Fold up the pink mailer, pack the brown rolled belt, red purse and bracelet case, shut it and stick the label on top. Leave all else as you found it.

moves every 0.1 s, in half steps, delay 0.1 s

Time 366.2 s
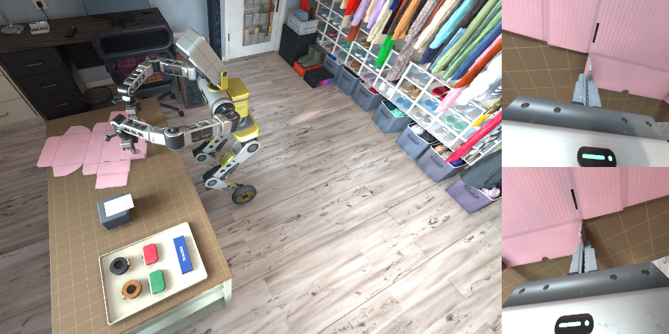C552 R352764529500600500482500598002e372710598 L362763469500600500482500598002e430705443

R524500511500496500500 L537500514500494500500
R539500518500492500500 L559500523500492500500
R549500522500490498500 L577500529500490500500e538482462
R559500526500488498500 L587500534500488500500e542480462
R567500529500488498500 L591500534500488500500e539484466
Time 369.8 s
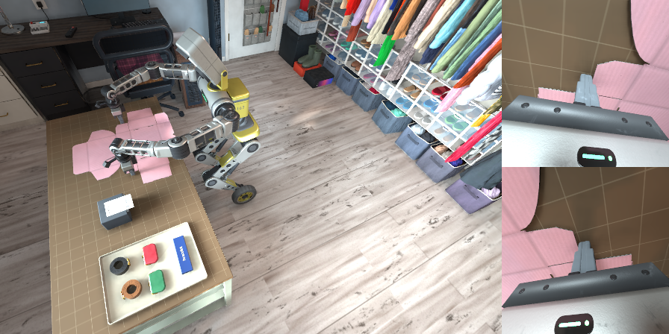C552 R321776539500600500460500591000e371717592 L364776443500600500459500591000e435712436

R500502492 L494500504500502502500
R501500484 L488502505498502504500
R501494484
R500484490498500498500
R505472488486500493500 L496502504
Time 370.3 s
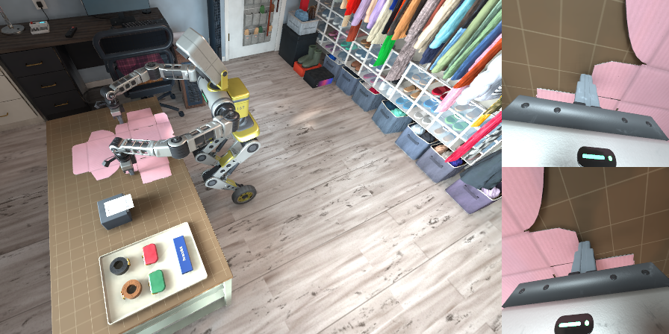C552 R321775538500600500460500592000e371716590 L362776443499600499460501592000e434712436

R507466484474500489500
R509462478469500487500
R511462470469498487500
R516468463471498487500
R520476457474500489500
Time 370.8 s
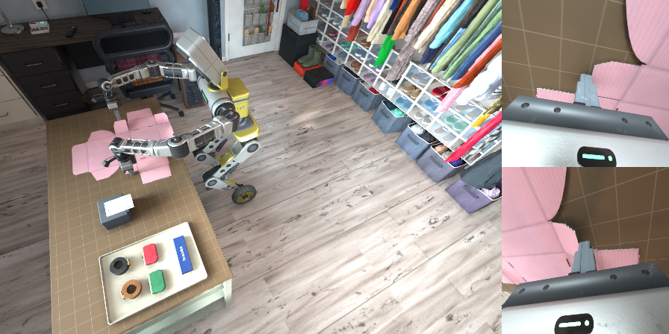C552 R324764532512596473462529588000e371716594 L362776443499600498460501592000e434712436

R522488451482500493500
R520494451494500498500
R520504455506500502500
R518510457514500507500
R518516459520500509500
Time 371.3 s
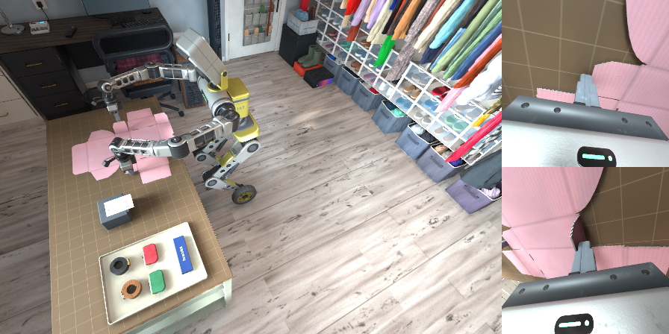C552 R329764520511596474462529588000e371716588 L362776443498600498460501592000e434712437

R518518461524500509500
R515522467526500511500
R511528472524500511500
R509530478520500509500
R507528486516500507500 L498502504502500500500
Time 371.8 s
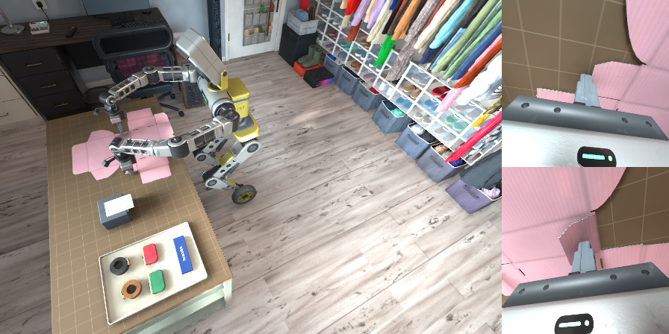C552 R332771511501600497460503592000e372715574 L362776443498600499460501592000e434712437

R504528492510500504500
R502528496
R500518498
hold
hold
L496502506500500502500
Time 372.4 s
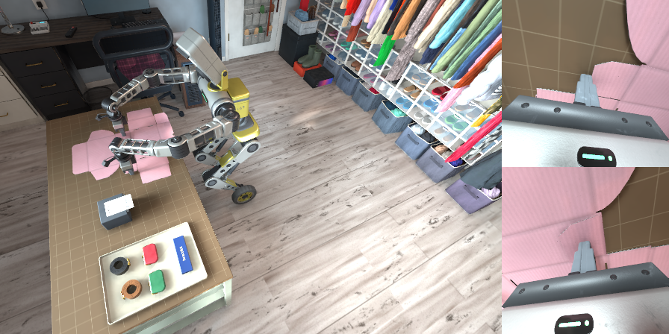C552 R333774511499600500460500592000e373716571 L362776443498600499460500592000e434713437

L494500508500500504500
L494492508
L494484510
L494474512514502507500
L491466516526502511500
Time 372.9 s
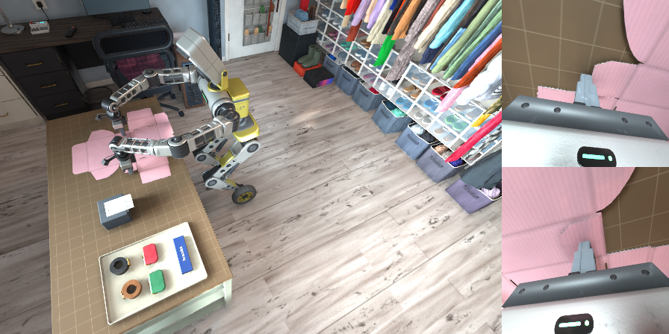C552 R333774511500600500460500592000e373716571 L362773444496600501460497592000e435711435

L489462522531500513500
L487462529531500515500e521496481
L482468537529500513500e510498490
L480478543528502511500
L478490551518502507500
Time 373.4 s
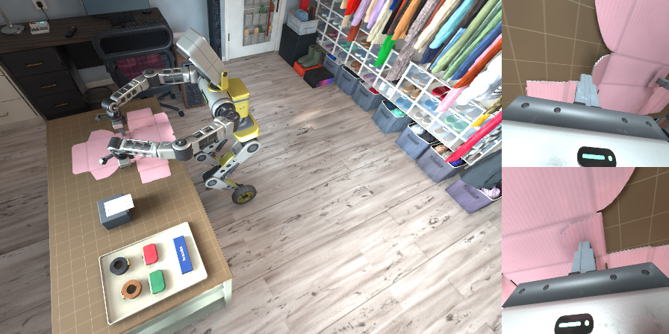C552 R333774511499600500460500592000e373716571 L359763451484595527462469587000e439711432

L478500549
L478504547494500498500
L480512543486500493500
L480516541480500491500
L482518537476498491500
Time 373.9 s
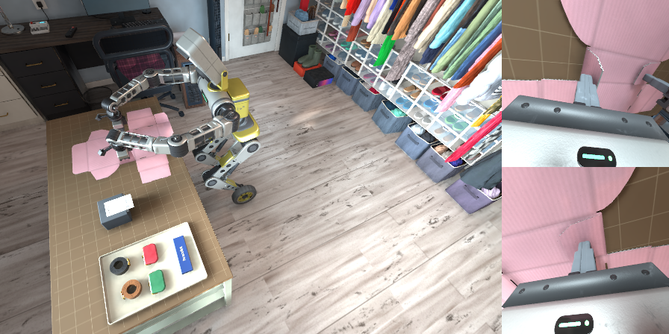C552 R333774511499600500460500592000e373716571 L353765463487597521462476589000e431711440

R498504500 L485524533474498489500
R496492504 L485530529476500489500
R492474512 L489536522478500491500
R489454522 L493536514482500493500
R485444535 L498526508490500496500e487502527
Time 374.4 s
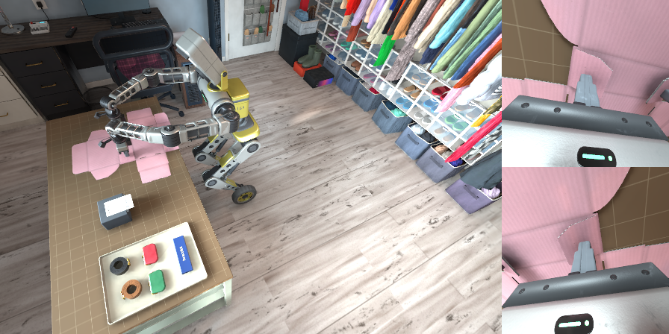C552 R331767514500600500460500592000e373714573 L350774471496600499460500592000e422712455

R478440545 L500512500e496500508
R476444551 L505480488e502488490
R484456549 L511452474e513470477
R514476543 L516436463
R545496534 L520438453
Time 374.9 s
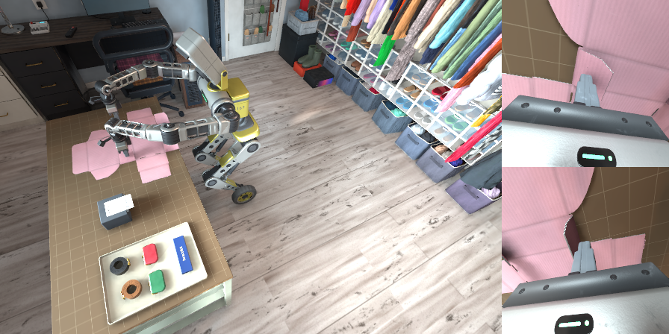C552 R329757526500600500460500592000e371708584 L352766466496600498460500592000e424707451

R557506530 L522444449
R561508531 L524452455500504498514
R563508531 L524458495500526496500
R563508529e508496552 L526464537500546496522
R563508531 L524476557500556496500
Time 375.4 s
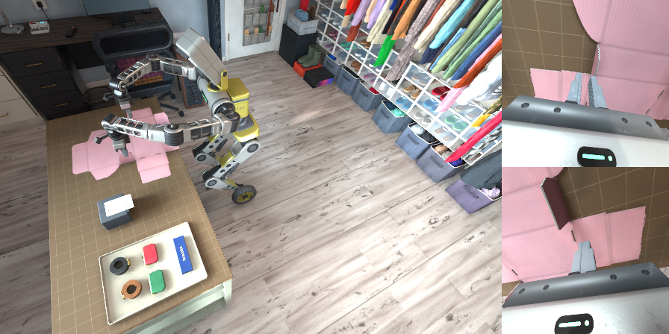C552 R345758534499600500460500592000e372708601 L359753461498600499477500597029e430700445

R565506531 L522488559500560496514
R563508531 L517500561500560496500e496494510
R563508529 L513510563500558498515e494498512
R563508529 L513514563500558500500e492502512
R563508531 L513514561500560500514e492506512
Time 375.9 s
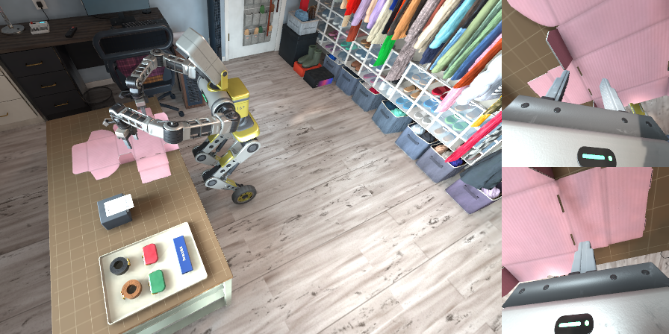C552 R364760543499600499460500592000e376708614 L364753480500600499539501592071e428699447

R563506531 L513512561500560500500e489504516
R563506529 L513514563502558500515
R563510527 L513514563502558500500
R563512525 L513518561500558500512
R563518519 L512532559500556500500
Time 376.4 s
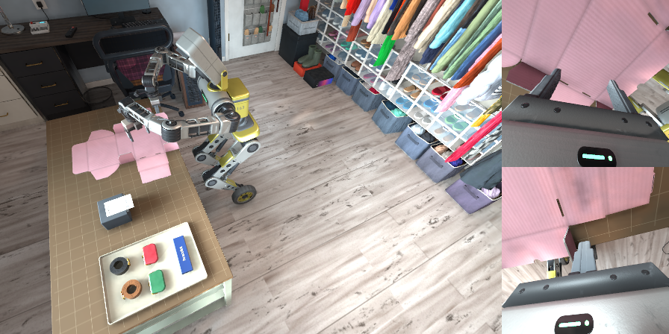C552 R380762550499600499460500592000e380710623 L367757495499600500579500562099e425702452

R564524513 L510552550500550500500
R562528507 L507570532500530500500e487528515
R558530502 L503578512500512500500
R540534492e491506482 L500562502
R517534483 L500542500
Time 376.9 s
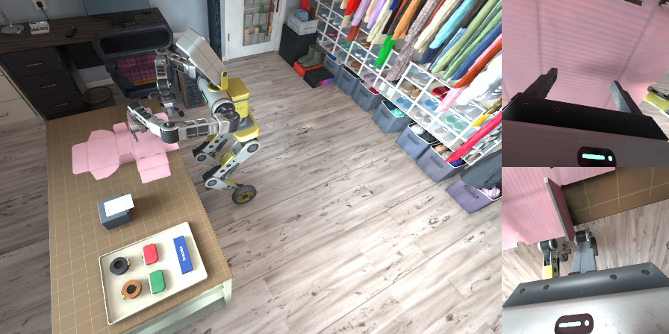C552 R395770551499600500460500592000e379712622 L369774503500600500592500540099e422710455

R503524484 L500528500
R497514488 L500522500
R496508494 L500524500
hold
hold
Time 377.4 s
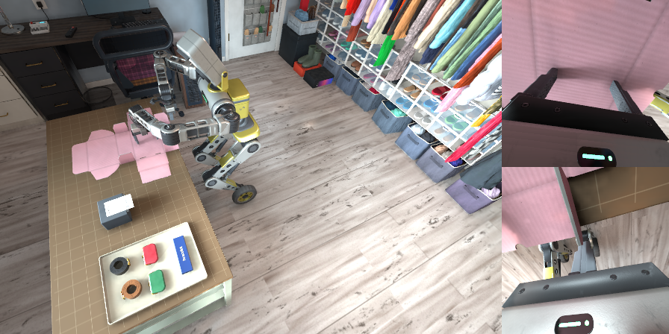C552 R396774549500600500460500592000e377714618 L369776503500600500592500540099e422712455

hold
hold
R496500498
hold
hold
R496500500
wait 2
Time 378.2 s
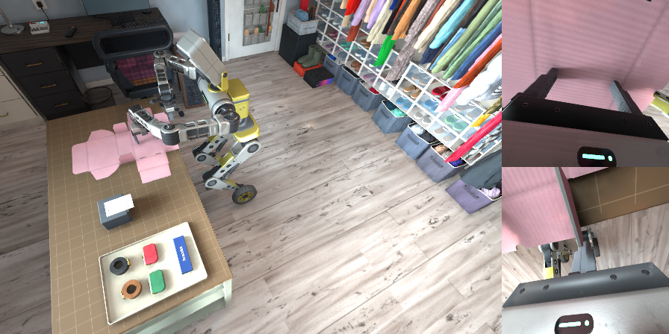C552 R395774549500600500460500592000e377714619 L369776503500600500592500540099e422712455

R494492504
R490482506
R488476503
R488476497
R488476495
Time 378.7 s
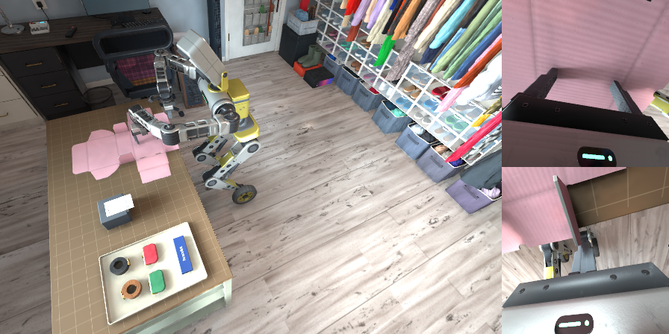C552 R393770549500600500460500592000e378712620 L369776503500600500592500540099e422712455

R488476495
R488478495
R486478493
R482476491
R478478489
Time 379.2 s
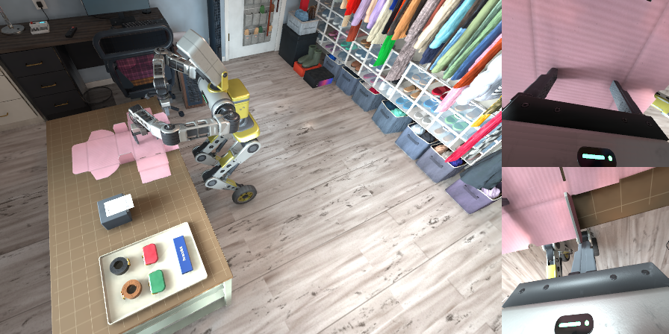C552 R390763548500600500460500592000e378709619 L369776503500600500592500540099e422712455

R476478489
R473478487
R469480485
R467482485
R463486482
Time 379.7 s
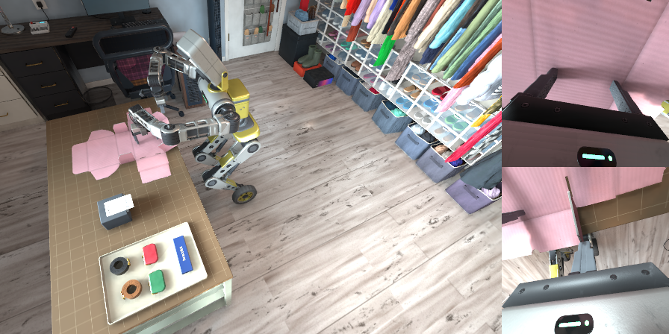C552 R384757545500600500460500592000e377707616 L369776503500600500592500540099e422712455

R459488482
R455494480e495494484
R455498478e495492482
R455504478
R455510480
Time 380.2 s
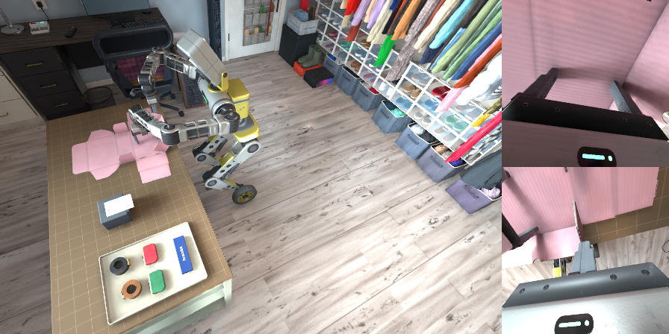C552 R373754540500600500460500592000e376706611 L369776503500600500592500540099e422712455

R457516482
R461520482
R471524487
R484520493
R502494504
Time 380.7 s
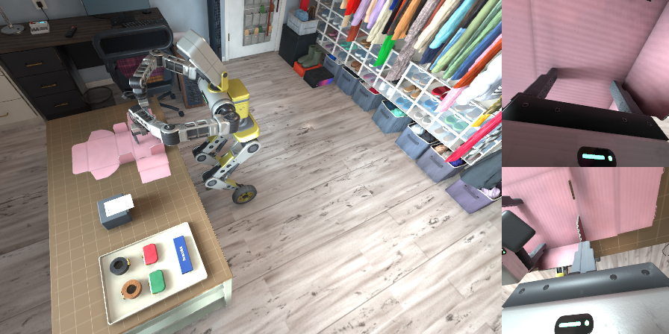C552 R365757536500600499460500592000e374707607 L369776503500600500592500540099e422712455

R508468508
R478454495500500504500
R443462478498500506500
R421476467496500506500
R410488462496500508500
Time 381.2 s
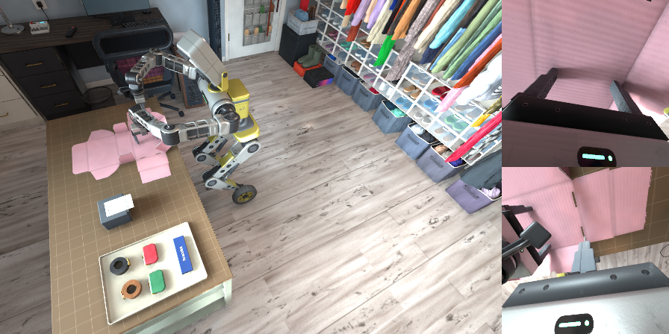C552 R358748534497600498460500592000e374704603 L369776503500600500592500540099e422712455

R406494458498500508500e494490448
R406496458498500510500
R404504460495500512500
R403518464493500514500
R405532468493500518500
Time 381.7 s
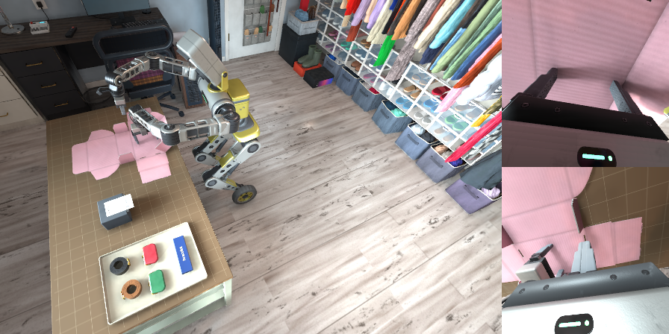C552 R333747523489599495460500592000e372703587 L369776503500600500592500540099e422712455

R409546470493500520500
R421562473493500516500
R437572473494500510500
R465582477498500502500
R493586482502500496500
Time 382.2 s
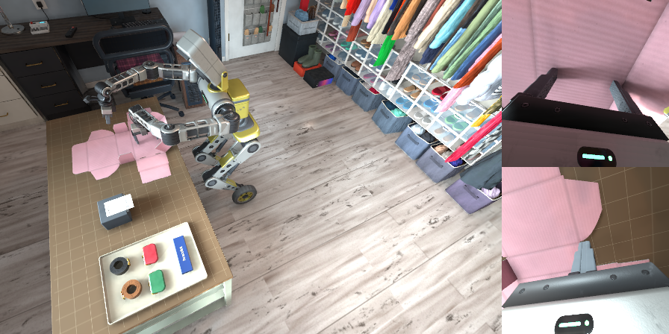C552 R313761516477597489460501592000e372712575 L369776503500600500592500540099e422712455

R503568486504500494500
R502542490502500496500
R502520496
hold
hold
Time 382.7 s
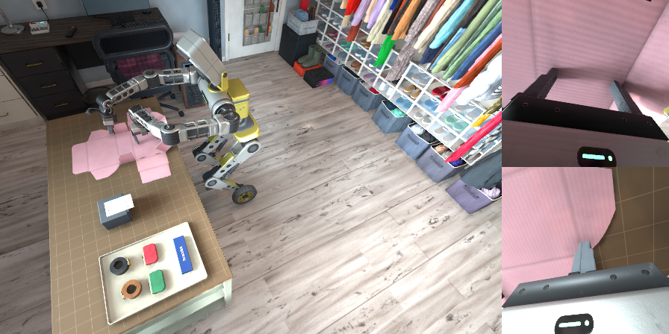C552 R313773513480598491460500592000e373717571 L369776503500600500592500540099e422712455

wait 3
R498504498
hold
hold
R498504500
hold
hold
R504492496
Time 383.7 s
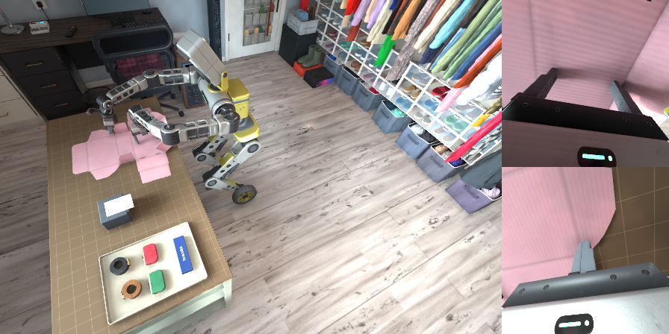C552 R313773513480598491460500592000e373717570 L369776503500600500592500540099e422712455

R510482494
R512478499
R512478505
R512478506
R512478506
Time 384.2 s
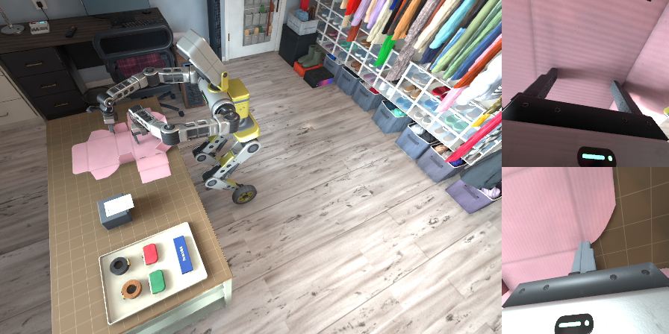C552 R317768513480598491460500592000e372714575 L369776503500600500592500540099e422712455

R512478505
R512476505500500502500
R516478507
R518478509498500502500
R524480509
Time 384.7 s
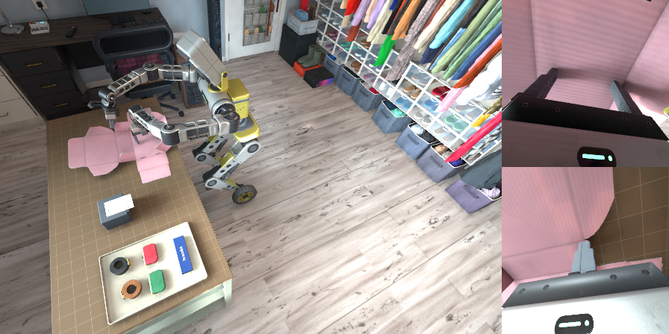C552 R320761514478597491460500592000e372710581 L369776503500600500592500540099e422712455

R527486513500500500500
R531488513500500502500
R533490515
R537494518500500500500
R539498518500500500500
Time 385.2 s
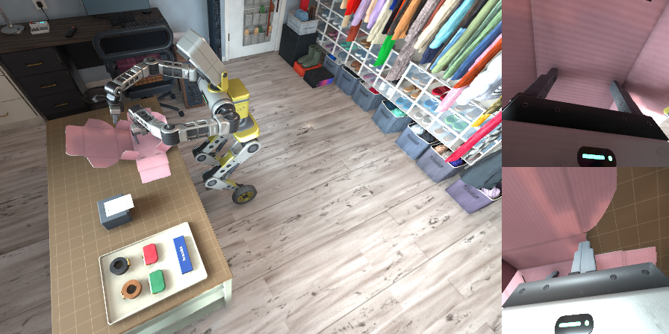C552 R327754517474596488460500592000e372707590 L369776503500600500592500540099e422712455

R543506520502500500500
R543514522502498500500
R543520522500498500500
R541524520500500500500
R537528518500500500500
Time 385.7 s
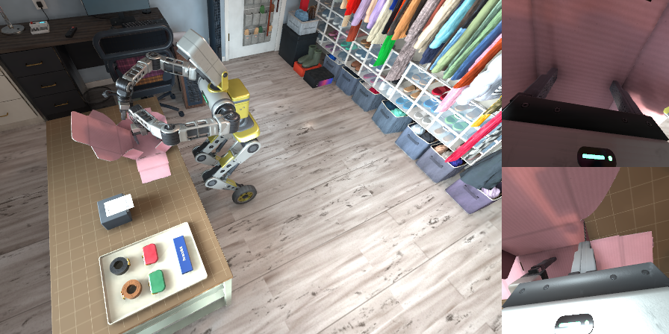C552 R338752522469594486460501592000e373706600 L369776503500600500592500540099e422712455

R527530515
R516534511502500498500
R508536506
R500540504
R494544502
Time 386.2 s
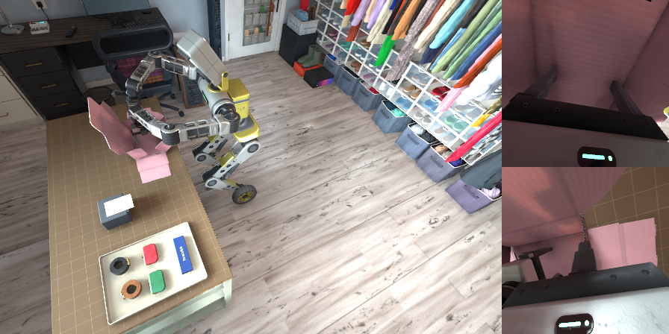C552 R345754525468594485460501591000e373707604 L369776503500600500592500540099e422712455

R492544502
hold
hold
hold
R490540504e500504502 L508494498498500500497
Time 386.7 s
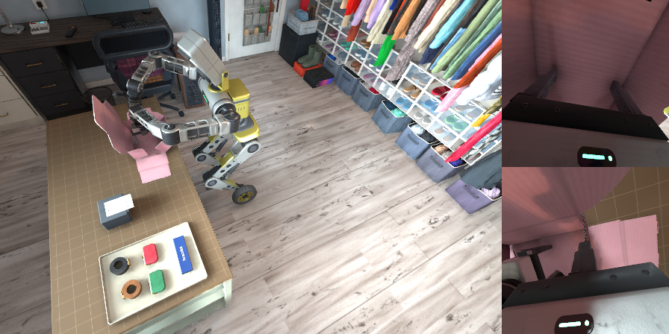C552 R346755525469594485460501591000e373707604 L369776503500600500592500540099e422712455

R494540506e500506502 L518462495498500500492
R494534504 L541434488
L567428481500498500496
L579432475
L581440471
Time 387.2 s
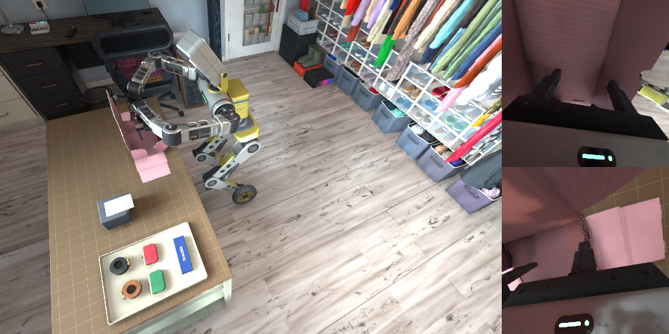C552 R345758525469594486460500592000e373708604 L382761499500600500592501540087e430703444

L576460451e559472436
L567484431e567488431
L551502430e561504440
L532508441e550510454
L502504458e525504479
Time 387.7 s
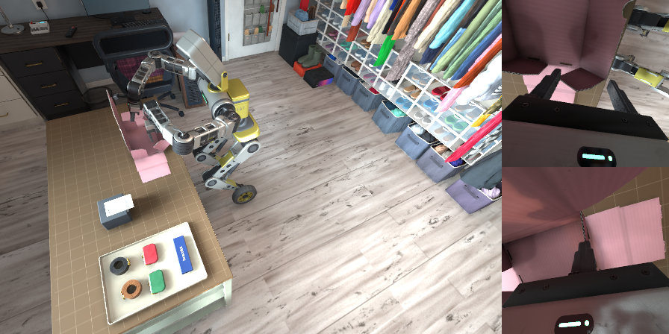C552 R345758525469594486460500592000e373707604 L398756483499600500592501540087e445701429

L475496475
L461492482
L459492484
L459496482
L461500482
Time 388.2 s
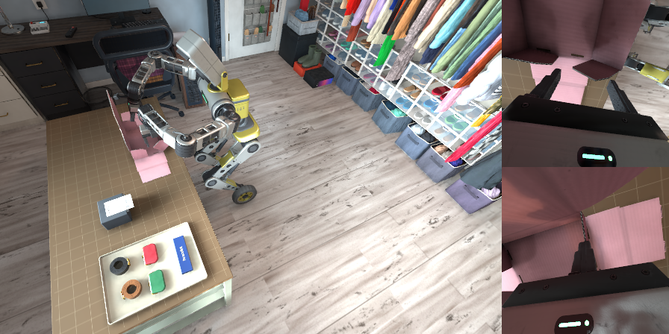C552 R345758525469594486460500592000e373707604 L390754478500600500592500540087e443701430

L461506482500500502497
L463512484500500502497
L471516487
L476518489
L484524493
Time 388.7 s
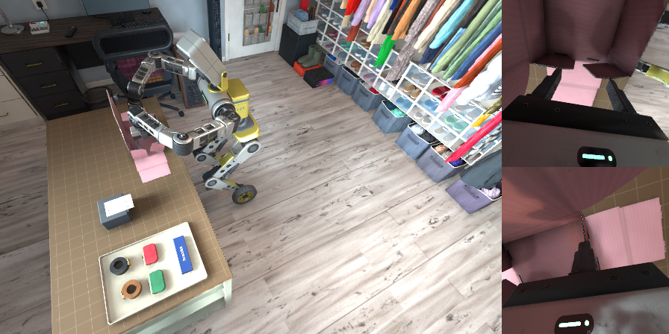C552 R345758525468594486460500592000e373707604 L381754474501600501592499540084e440702433

L492528496
L496520498
L498518500
L498518498
hold
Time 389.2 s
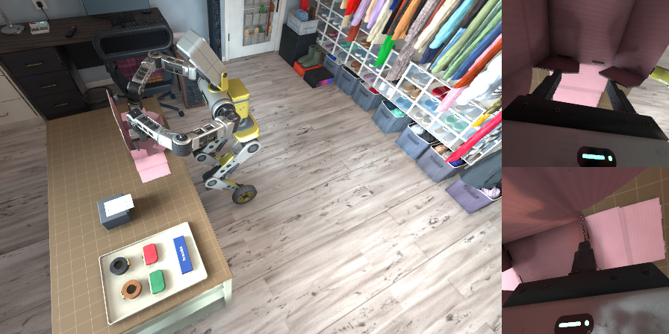C552 R345758525468594486460500592000e373708604 L380758474499600500592501540083e440704432

L498516498500500496503
L498516498500500496503
L498516498500500496503
L500516500
hold
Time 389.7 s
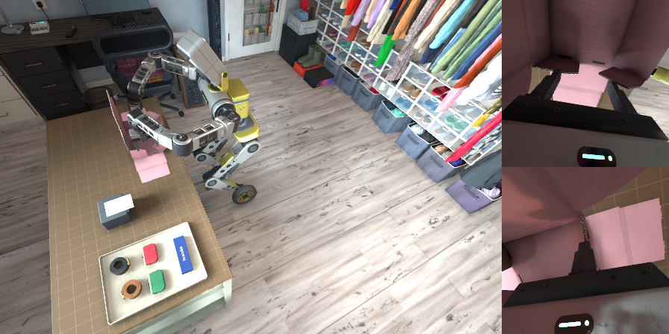C552 R345758525468594486460500592000e373708604 L380758474498600499592503540086e440704432

hold
R494494502500496498500
R486480499500492500500
R468478489500492500500
R457490480
R465506483
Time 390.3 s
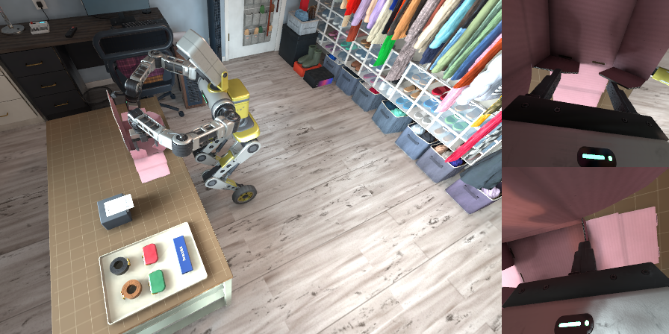C552 R339755523470594484455500590000e373707602 L380758474497600499592503540086e440704432

R480518491 L500512498e498500502
R492520496 L502496498502498494500e498492504
R496518498 L504476500502496494500e500486504
L512452505502494498500e504478502
R500520502 L523444513500492500500e512470499
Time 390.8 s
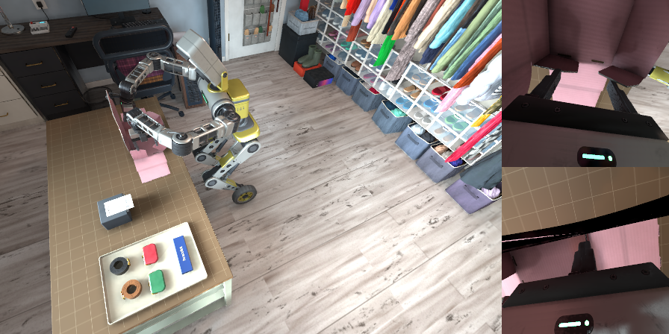C552 R337756522469594484455501590000e373708600 L380754474499600500591501542086e440701433

L545464526e516476493
R498518502 L558492538e518486489
L555518536
L541536528
L521540515
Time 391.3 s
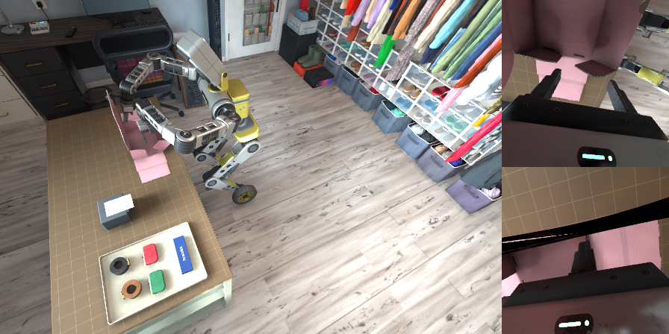C552 R337756522469594484455501589000e373708600 L393750482499600499590501544086e444698430

L506534506
L498520502
L498508500
hold
hold
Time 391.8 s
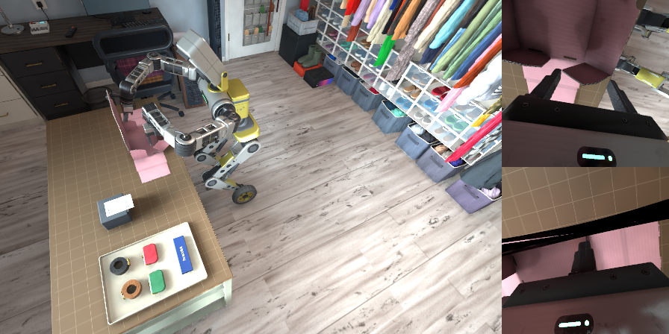C552 R337756522469594484455501589000e373708600 L395756483499600500590501544086e444701430

hold
hold
L496502500
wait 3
L484500491
L471498485500498498500
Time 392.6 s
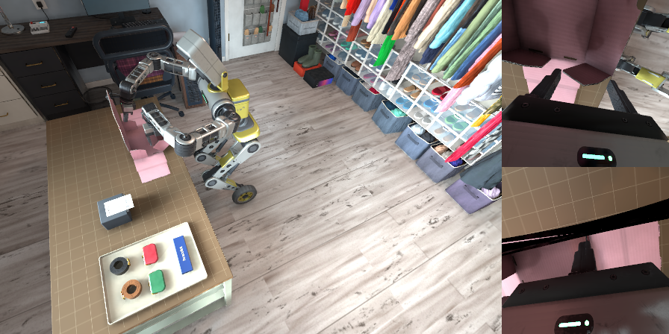C552 R337756522469594484455501589000e373708600 L393756482499600500589501545086e443701430

L469494485
L469492487
L467496485
L467498483
L467502483
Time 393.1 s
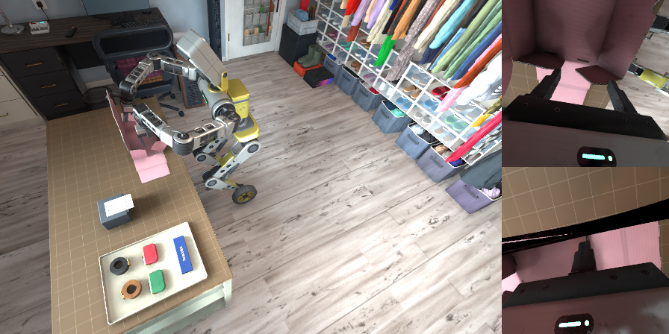C552 R337756522469594484455501589000e373708600 L385754478501600500589500545086e440701432

L467506485500500502500
L469508485
L473510485
L478512489
L482512491e494500506
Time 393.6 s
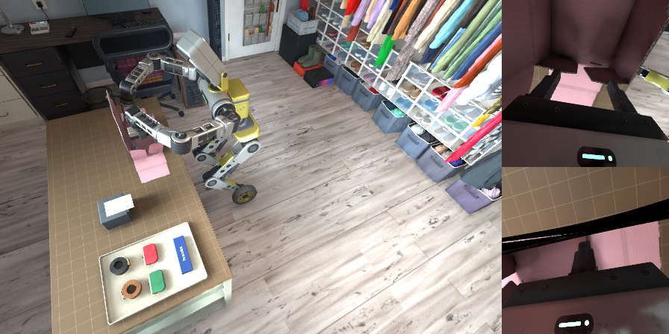C552 R337756522469594484455501589000e373708600 L378755475500600500589500545086e438703435

L488516495e496500504
L492522498e500502500
L496526500e498508500
L498530504
L500530506
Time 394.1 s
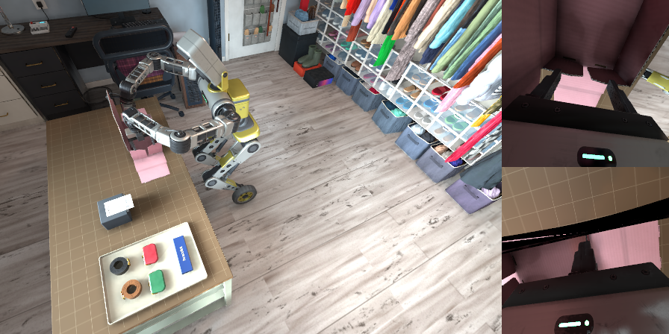C552 R337756522469594484455501589000e372708600 L376756474500600501589500545085e437703436

L500530506
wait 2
L504530502
hold
L504530502498500502496
L502530502
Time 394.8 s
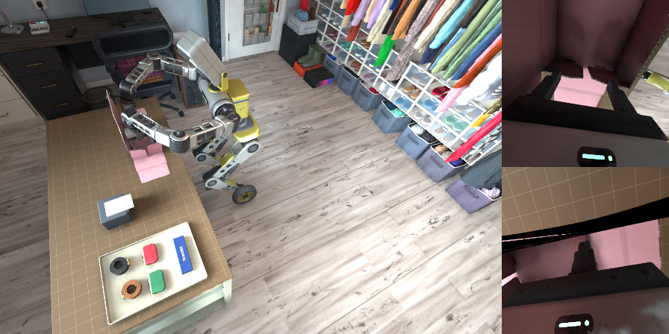C552 R337756522469594484455501589000e373708600 L375756474500600501589499545084e436703436

R500514504 L498528500
R505494518504500494500
R508472540506500490516
R499472570507500486500
R486490593509500482531
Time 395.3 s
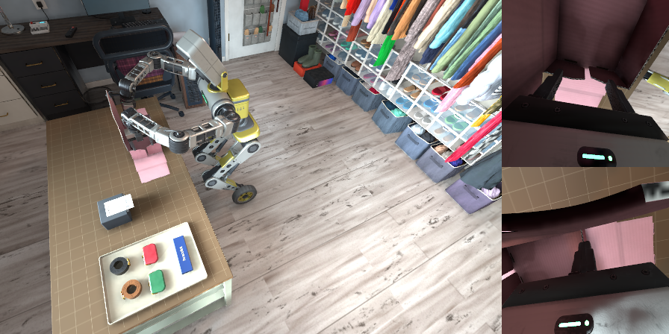C552 R338753528473595486455500589013e374706606 L375757474500600501589500545080e436703436

R478506605509500480500
R478510605509500482514 L506524502498500500500
R476518603509500484500 L506524502498502500500
R470526601509500484512 L506524504498504500500
R466538595509500486500e513506529 L506524504498506500500
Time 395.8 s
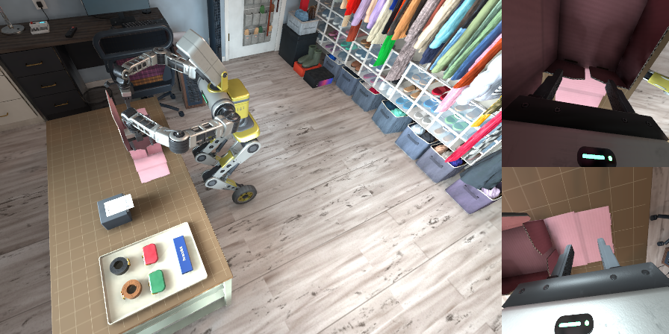C552 R332755557489599494455501589057e379709620 L374757474500600501590500545080e436703436

R464546589508500488508e509508520 L506524504498506500500
R467550577506500490500 L506524502
R473556561504500492500
R482556537
R491550516502500498500
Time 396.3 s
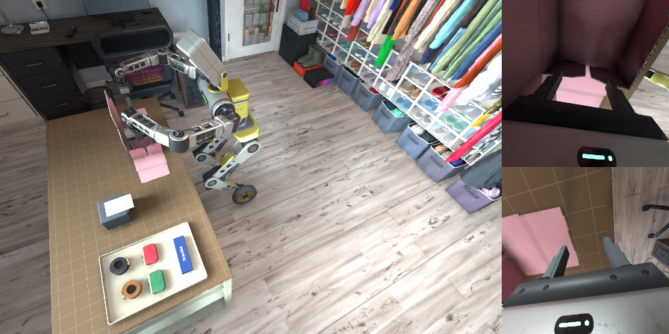C552 R324770578499600499455501589065e380713624 L374757475500600500591500542080e436703437

R498540502
R500532496
R500518498
R500506498
hold
